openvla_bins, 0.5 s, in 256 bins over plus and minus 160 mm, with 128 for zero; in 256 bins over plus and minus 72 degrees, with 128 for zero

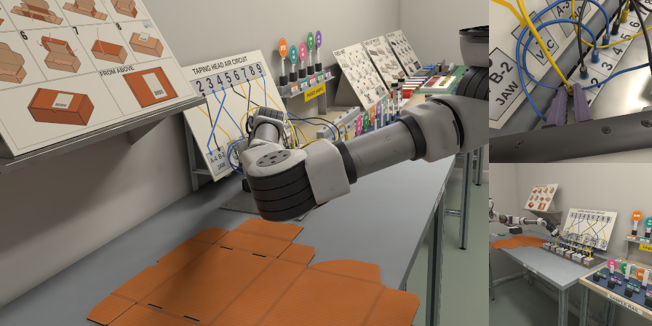R 25 15 1220, -12 46 88, 96 -17 22, 11. Base. Camera 458, -9 -95 -30

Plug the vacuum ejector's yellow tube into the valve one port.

127 128 128 128 128 128 59 128 128 128
